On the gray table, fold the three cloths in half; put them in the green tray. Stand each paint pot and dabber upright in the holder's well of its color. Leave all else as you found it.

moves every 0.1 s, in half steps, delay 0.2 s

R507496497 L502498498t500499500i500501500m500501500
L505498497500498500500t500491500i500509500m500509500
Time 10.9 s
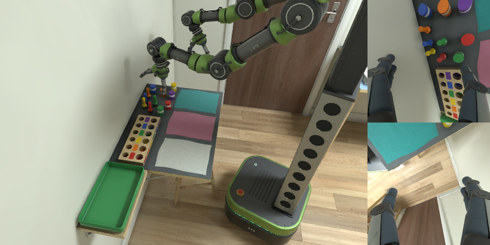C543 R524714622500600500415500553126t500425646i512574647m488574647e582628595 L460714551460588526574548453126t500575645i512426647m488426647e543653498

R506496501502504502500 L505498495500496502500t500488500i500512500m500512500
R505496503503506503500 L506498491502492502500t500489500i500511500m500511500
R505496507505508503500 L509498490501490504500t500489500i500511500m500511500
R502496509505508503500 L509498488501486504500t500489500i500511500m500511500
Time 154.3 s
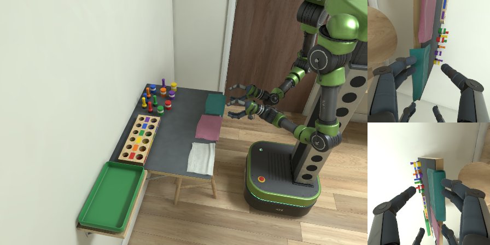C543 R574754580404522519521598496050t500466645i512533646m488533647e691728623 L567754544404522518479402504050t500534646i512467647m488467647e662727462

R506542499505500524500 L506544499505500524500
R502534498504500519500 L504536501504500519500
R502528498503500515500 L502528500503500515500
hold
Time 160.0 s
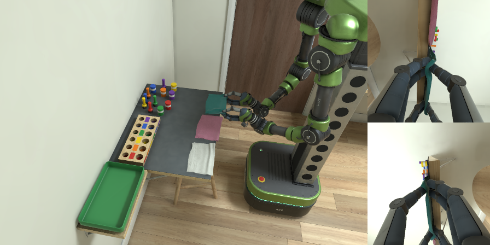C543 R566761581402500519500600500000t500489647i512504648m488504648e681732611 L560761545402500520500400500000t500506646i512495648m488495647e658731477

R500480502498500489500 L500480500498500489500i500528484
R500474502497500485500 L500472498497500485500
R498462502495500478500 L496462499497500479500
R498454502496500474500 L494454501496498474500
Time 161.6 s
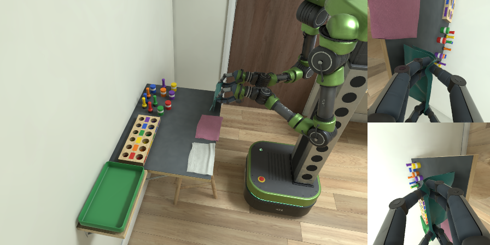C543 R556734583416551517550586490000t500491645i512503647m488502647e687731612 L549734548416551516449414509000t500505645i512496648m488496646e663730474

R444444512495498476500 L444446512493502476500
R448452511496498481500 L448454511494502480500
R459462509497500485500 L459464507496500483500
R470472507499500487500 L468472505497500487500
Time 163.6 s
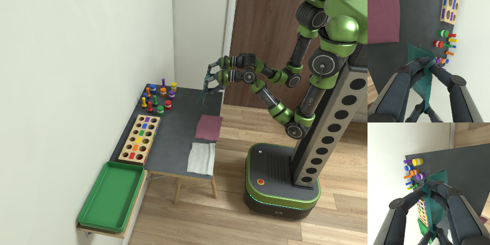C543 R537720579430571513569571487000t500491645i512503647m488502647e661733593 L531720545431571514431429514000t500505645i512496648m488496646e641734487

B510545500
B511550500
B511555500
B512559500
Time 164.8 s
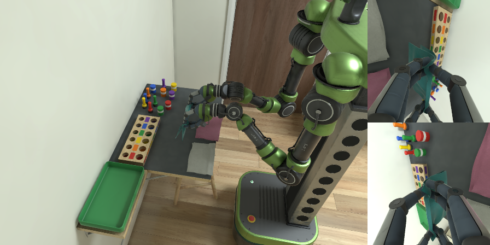C543 R507720508430571514569571487000t500491645i512503647m488502647e629733518 L501720473431571514431429514000t500505645i512496648m488496646e610734412

B515572500
B515571500
B514570500
B514568500
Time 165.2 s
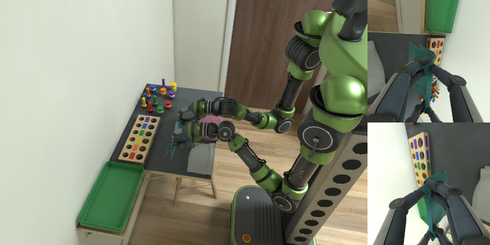C543 R495720478430571514569571487000t500491645i512503647m488502647e617733489 L488720443431571514431429514000t500505645i512496648m488496646e598734383

B514565500
B513561500
B512558500
B511554500
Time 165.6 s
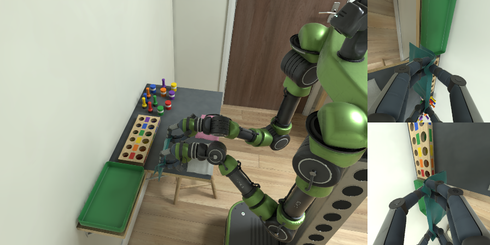C543 R484720451430571514569571487000t500491645i512503647m488502647e606733462 L477720416431571514431429514000t500505645i512496648m488496646e586734356

B510550500
B509545500
B508540500
B507534500
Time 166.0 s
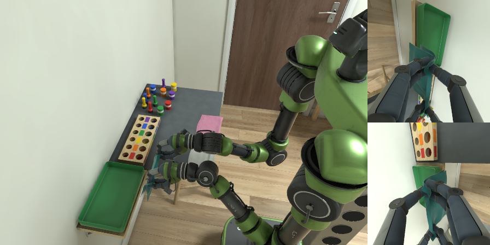C543 R475720429430571514569571487000t500491645i512503647m488502647e597733442 L468720395431571514431429514000t500505645i512496648m488496646e578734336

B506528500
B505523500
B504517500
B502511500
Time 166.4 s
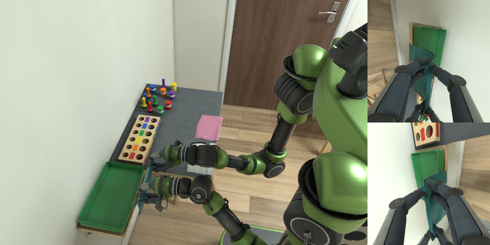C543 R469720416431571514569571487000t500492645i512503647m488502647e592733430 L462720381431571514431429514000t500505645i512496648m488496646e573734324

hold
hold
hold
hold
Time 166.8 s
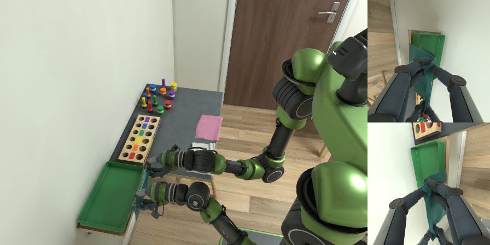C543 R467720412431571514569571487000t500492645i512503647m488502647e591733427 L461720378431571514431429514000t500505645i512496648m488496646e572734321

hold
hold
hold
hold
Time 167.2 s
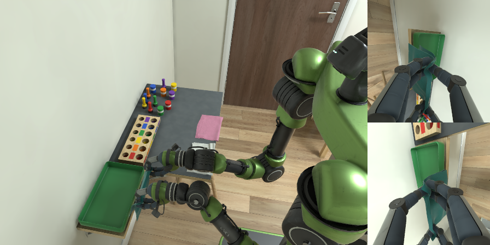C543 R468720413430571514569571487000t500492645i512503647m488502647e591733427 L461720378431571514431429514000t500505645i512496648m488496646e572734321

R502498500 L502498500
hold
hold
hold
hold
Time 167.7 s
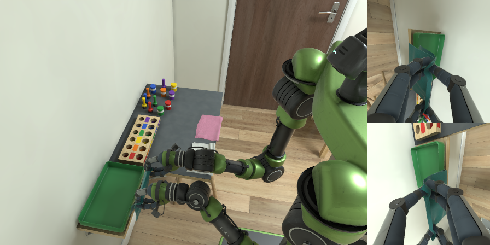C543 R468720413430571514569571487000t500492645i512503647m488502647e591733427 L461720378431571514431429514000t500505645i512496648m488496646e572734321

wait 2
R495498505 L495498503
R488498509500500498500 L486498507500500498500
R476498517498500498500 L474498515
R466496523499500496500 L465498521499500496500
R455496527499500494500 L455498527499500494500
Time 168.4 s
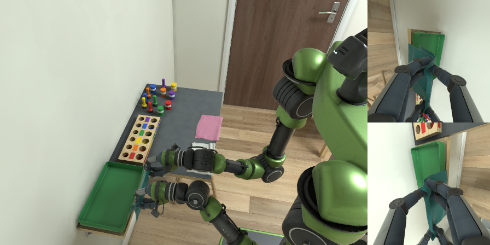C543 R466720414431571514570571487000t500492645i512503647m488502647e589733427 L460719379431571514430430514000t500505645i512496648m488496646e570733323

R443496532499500494500 L444496530497500493500
R433496534498500491500 L433496532498500491500
R425496534498500491500 L425496534498500491500
R417496530498500489500 L418498528498500489500
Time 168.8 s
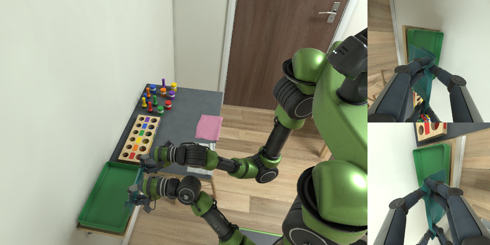C543 R460719417433573513572568486000t500492645i512503647m488502647e583733425 L453719383433573513428432514000t500505645i512496648m488496646e564733327

R414498526498500489500 L412500525498500489500
R411502521497500487500 L411502521499500487500
R412508519497502487500 L410508516497500487500
R414514517497500487500 L414514515497500487500
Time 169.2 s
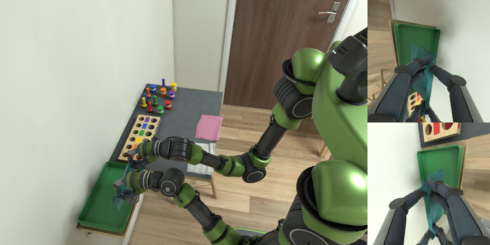C543 R445720423438577512576563486000t500492645i512503647m488502647e566729424 L438720388438577512424437515000t500505645i512496648m488496646e548728337

R418518516497500487500 L417518514497500487500
R425520516498500489500 L425520514499500487500
R433522515498500489500 L432522511498500489500
R442526511498500491500 L442526509498500491500
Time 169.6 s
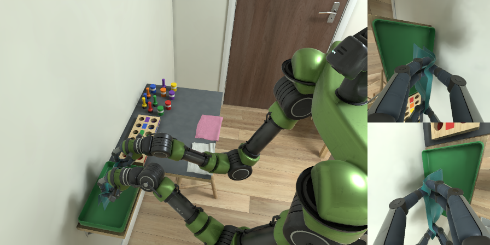C543 R433722425443582511580558484000t500492645i512503647m488502647e556725424 L426722391443582511420442516000t500505645i512496648m488496646e538724341

R453528510498500491500 L451528509497500493500
R461528508 L462528506499500494500
R470526507499500496500 L470526505499500494500
R476522505 L477522503
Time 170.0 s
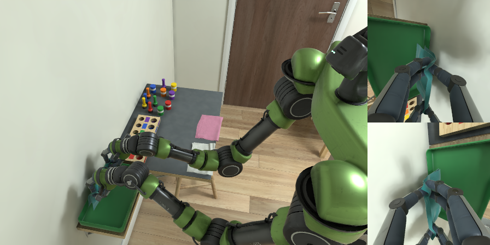C543 R422727427449585510584552484000t500492645i512503647m488502647e545719425 L415727393448585510416448517000t500505645i512496648m488496646e528718345

R485518505498500498500 L483518502
R493516503 L492514500
R500514500 L500514500
R508514500 L509516498
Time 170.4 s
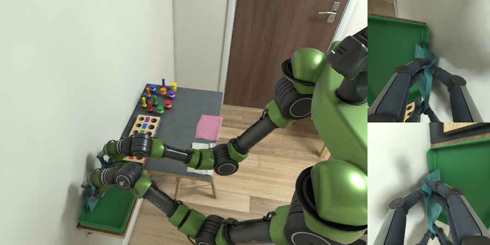C543 R418731428450586509585550483000t500492645i512503647m488502647e543718425 L411731394451586509415450517000t500505645i512496648m488496646e526717346

R513516497 L515520497
R519520496500500498500 L522522495500500498500
R526524496 L526524494
R532526495501500496500 L530526493499500496500
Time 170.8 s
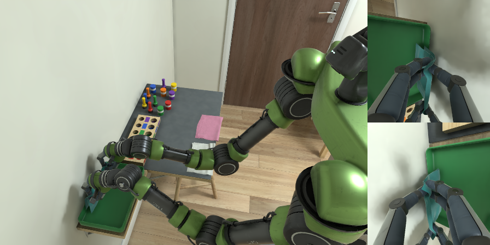C543 R418734428451587509585550483000t500492645i512503647m488502647e544719425 L412734394451586510415450517000t500505645i512496648m488496646e528718345

R536526494499500496500 L535526492499500496500
R539526492499500496500 L537526492499500496500
R539526492499500496500 L539526492499500494500
R536528494499502494500 L539528492497500493500
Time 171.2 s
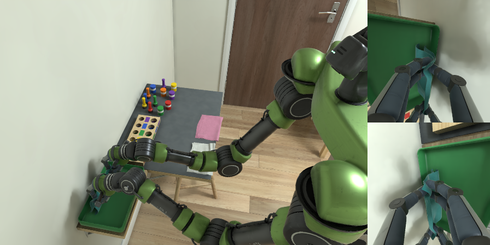C543 R423737427452587509586549484000t500492645i512503647m488502647e548721425 L415737393452587510414451517000t500505645i512496648m488496646e531720344

R536528494499502494500 L537528492497500493500
R534530493499500494500 L535530492
R534530493499500494500 L535530492499500496500
R532528493 L532530493499500496500
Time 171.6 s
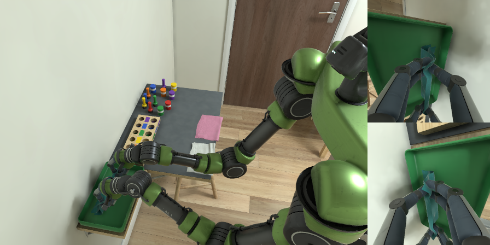C543 R428742426455589509587546483000t500492645i512503647m488502647e552723425 L422742392455589509413454517000t500505645i512496648m488496646e535722342

R532528495499500496500 L530528493499500496500
R528524496 L528524494
R523522497 L524520495
R519516496 L517516496500500498500
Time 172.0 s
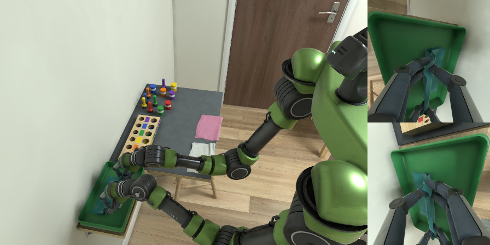C543 R434748425458590508588543483000t500492645i512503647m488502647e558726425 L427748390457590508412456518000t500505645i512496648m488496646e540725340

R513512497 L513512497
R509506498 L509508498
hold
hold
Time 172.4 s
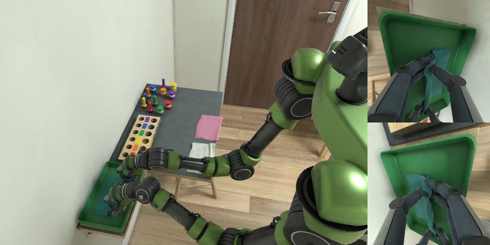C543 R437751424458590508589543483000t500492645i512503647m488502647e560727425 L430750390458590508411457518000t500505645i512496648m488496646e542726339

L502498498
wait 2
R502496500t500526484i500480488m500480488 L502496498t500475484i500523486m500520489
R502494500t500507494i500499496m500499496 L502494498t500494494i500503495m500502496
R504492501t500485500i500514499m500518500 L502494498t500518500i500487498m500481500
R506492499t500478501i500523500m500524500 L504492499t500525500i500479499m500474500
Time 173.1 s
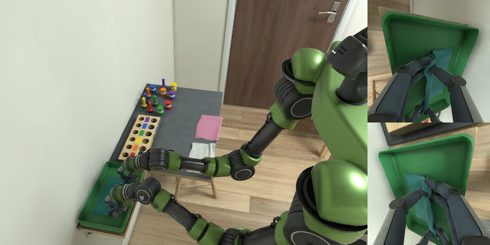C543 R437751424458590508589543483000t500492645i512503647m488502647e560727425 L430751390458590508411457518000t500505645i512496648m488496646e542726339

R508492500t500473502i500529501m500528501 L507490497t500529501i500473499m500472501
R511492498t500484501i500520501 L511490498t500517500i500480500m500484500
R511490496t500494500i500510500m500510500 L513490499t500506500i500490500m500494500
R513490497m500503500 L515490499
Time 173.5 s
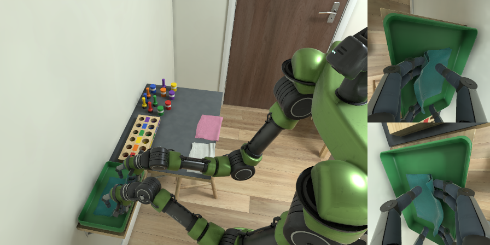C543 R438750424458590508589543483031t500474646i512522646m488522647e561727425 L431750390458590508411457518032t500526645i512479647m488475646e542726339

R515488497 L515488497
R517486496 L517486496
R519482496 L519484496
R522478495 L522480495
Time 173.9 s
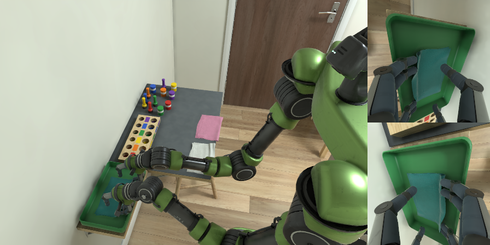C543 R439748424458590508589543483047t500467646i512531647m488531647e562728425 L433748389458590508411457518047t500533645i512469647m488469646e543727338

R518476494 L518476494500500502500
R514472493502500502500 L514472491499500504500
R512466491501500506500 L513466489501500506500
R518458486502500511500 L516458483502500509500
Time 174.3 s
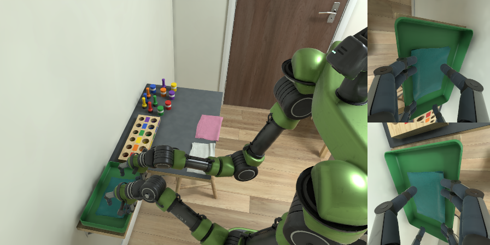C543 R443745423458590508589543483047t500467646i512531647m488531647e564728425 L436745388458590508411457518046t500532645i512469647m488469646e545728337

R527448481503500515500 L525448479503500513500
R538446478504500517500 L536444475504500517500
R548458480505500522500 L546458478505500524500
R553478483506500528500 L553476481506500528500
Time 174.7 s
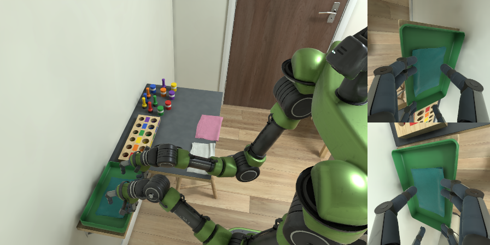C543 R445738421453588509586548483047t500467646i512531647m488531647e568730424 L438738386453588509414452517046t500532645i512469647m488469646e549729335

R558492487505500530500 L559492485505500530500
R562500488505500532500 L562500488505500532500
R569502487505500532500 L567502486505500532500
R573504486507500532500 L573504486505500532500
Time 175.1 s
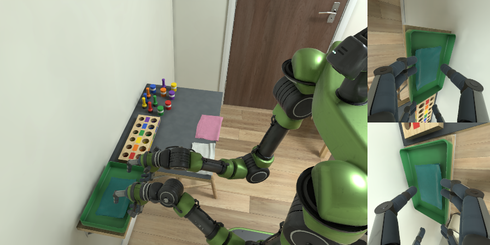C543 R452734419442580512579559484047t500467646i512531647m488531647e578732425 L445734383442581512421441516046t500532645i512469647m488469646e559732330

R580504483507500532500 L579504485507500532500
R584506482507500532500 L584506484507500532500
R586508483505498530500 L588508485505500530500
R586510483506498528500 L588508483505500530500
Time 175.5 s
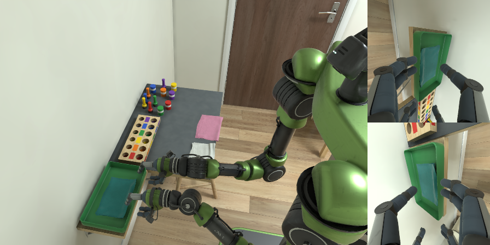C543 R465734416427567515565575487047t500467646i512531647m488531647e600733430 L458734380427567514434426513046t500532645i512469647m488469646e577733317

R586510483506500528500 L588510483506500528500
R586510483506500528500 L586510485506502528500
R584510484504500526500 L584510484504502526500
R582508484505500524500 L581510486505500524500
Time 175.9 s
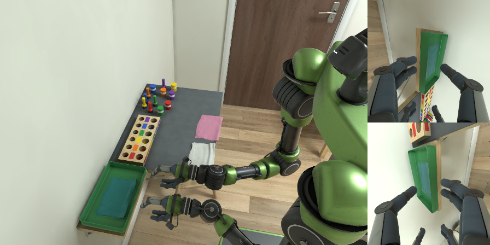C543 R477736414418555516554583489047t500467646i512531647m488531647e611732435 L470736378418555515446417510046t500532645i512469647m488469646e586732307

R573508486503500521500 L575508486503500521500
R567508486504500519500 L566508488504500519500
R556508490503498515500 L556508490503500515500
R547508490503498513500 L547508490503500513500
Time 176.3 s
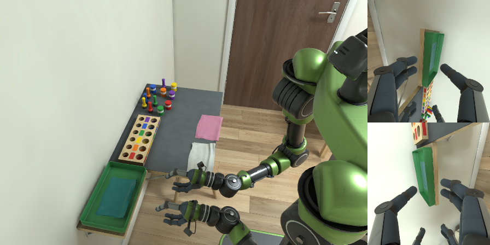C543 R491737411412543518543590492047t500467646i512531647m488531647e621728444 L483737376412543517457410508046t500532645i512469647m488469646e591728295

R536506494502500511500 L537506492502500509500
R528504494 L528504494502500509500
R519502496501500504500 L517502496501500504500
hold
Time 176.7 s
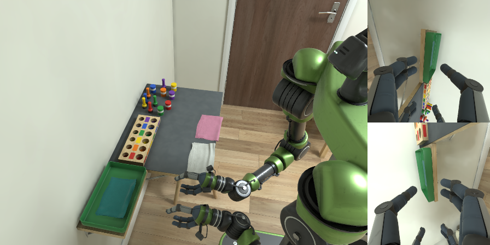C543 R499738409408535518535594493047t500467646i512531647m488531647e624726452 L492738374408535518465406507046t500532645i512469647m488469646e591726287

hold
R500500500
hold
hold
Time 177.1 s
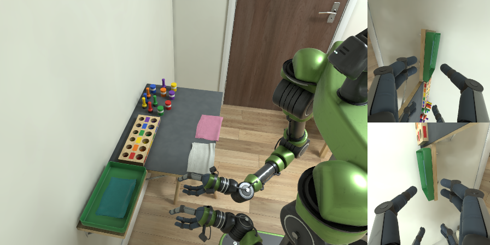C543 R501739409408534518533594494047t500467646i512531647m488531647e624725453 L494739373408534518467406506046t500532645i512469647m488469646e591726286

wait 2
B499496500
B497489500
B494481500
B492473500
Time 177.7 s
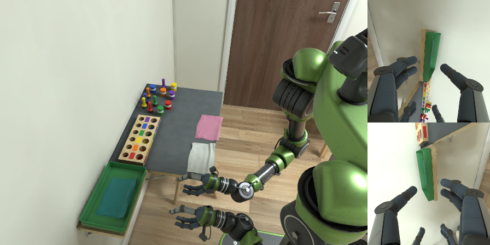C543 R501739410408534518534594494047t500467646i512531647m488531647e625725455 L494739375408534518466406506046t500532645i512469647m488469646e592726288

B490465500
B488459500
B486453500
B484447500
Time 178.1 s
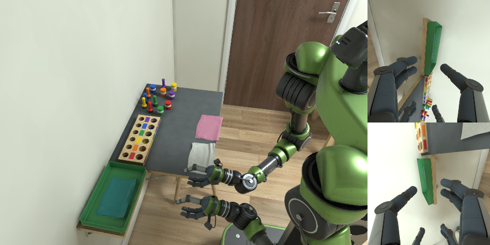C543 R507739421408534518533594494047t500467646i512531647m488531647e629725463 L500739386408534518466406506046t500532645i512469647m488469646e596726297

B483442500
B482439500
B481435499
B480433499
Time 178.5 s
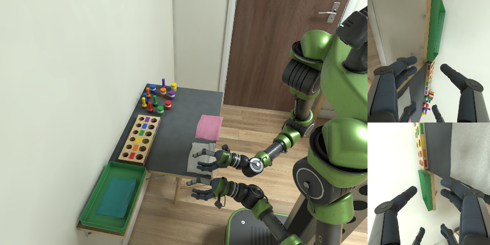C543 R520739446408534518533594494047t500467646i512531647m488531647e643725490 L513739411408534518467406506046t500532645i512469647m488469646e610726324

B480431500
B480431500
B480432500
B480433500
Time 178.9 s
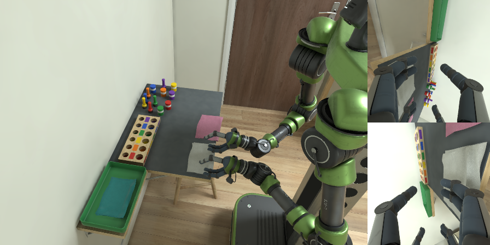C543 R533739470408534518533594494047t500467646i512531647m488531647e654725510 L525738435408534518467406506046t500532645i512469647m488469646e621726344

B481435500
B482439500
B483443500
B484448500
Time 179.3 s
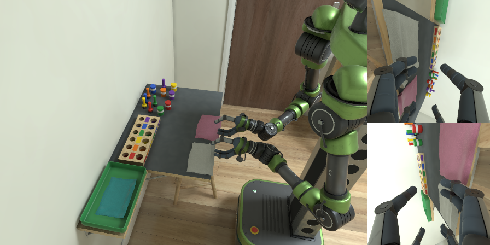C543 R546739497408534518533594494047t500467646i512531647m488531647e668725537 L539738461408534518467406507046t500532645i512469647m488469646e634726371

B486453500
B488459500
B490466499
B492474499
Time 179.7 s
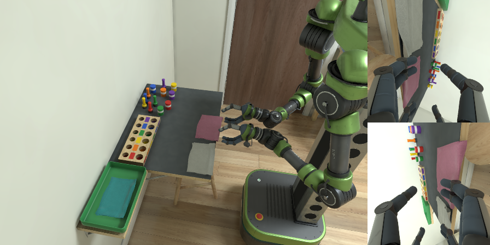C543 R558739519408534518533594493047t500467646i512531647m488531647e681725562 L551738483408534518467406507046t500532645i512469647m488469646e648726396

B495482500
B497490501
hold
hold
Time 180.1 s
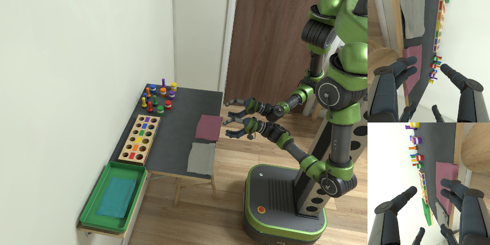C543 R562739527408534518533594493047t500467646i512531647m488531647e685725570 L555738491408534518467406507046t500532645i512469647m488469646e652726404

hold
hold
hold
R503504503501500504500 L503504503501500504500
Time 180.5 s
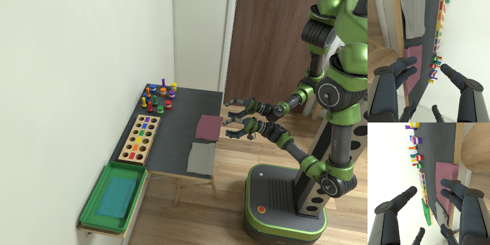C543 R562739526408534518533594494047t500467646i512531647m488531647e685725570 L555739491408534518466406506046t500532645i512469647m488469646e652726404

R503512503501500506500 L505512503501500506500
R507522506501500513500 L507522504501500513500
R508532508502500517500 L507532504502500517500
R508540508504500519500 L509540506503500521500
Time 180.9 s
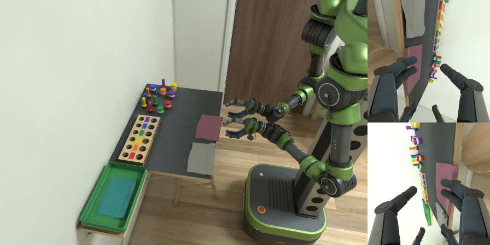C543 R562740527407531518530595494047t500467646i512531647m488531647e685725570 L555740491407531518469405506046t500532645i512469647m488469646e651726404

R508544508505500522500 L509544506505500522500
R507546506505500524500 L509546506505500524500
R507548506505500524500 L507548506505500524500
R503554503505500524500 L503554503503500523500
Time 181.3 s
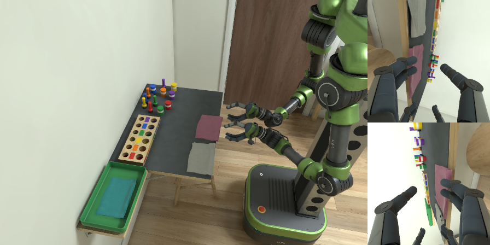C543 R564747528404519519519598496047t500467646i512531647m488531647e684726568 L557747492404519519481402504046t500532645i512469647m488469646e649727407

R502558500503500521500 L502558502503500521500
R500560500504500519500 L500560500504500517500
R498556500503500515500 L500556500505500515500
R498548500503500513500 L498548500503500513500
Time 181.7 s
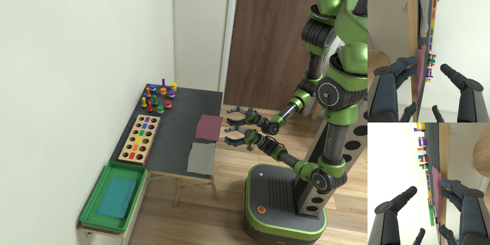C543 R564756529402506519506600499047t500467646i512531647m488531647e680729564 L557755492402506519494400502046t500532645i512469647m488469646e646730413

R498536500 L498536500
R500522500 L498522500
R500510500500500502500 L500510500500500502500
hold
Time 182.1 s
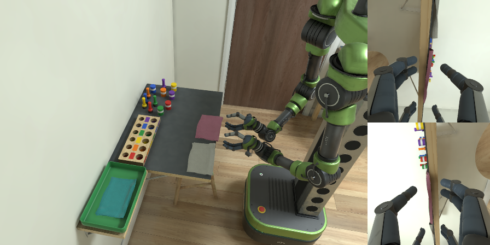C543 R564762529402500519500600500047t500467646i512531647m488531647e676730560 L557762492402500519500400500046t500532645i512469647m488469646e644731418

hold
hold
R496500501 L496500501
R491502502 L489502502
R483502504 L481502504
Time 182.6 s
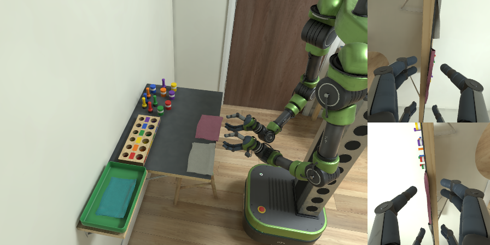C543 R563763529402500519500600500047t500467646i512531647m488531647e675731559 L556763493402500519500400500046t500532645i512469647m488469646e644731419

R476502505 L472504504
R468502507 L466504507
R463502508 L461504508
R459502507 L457500509
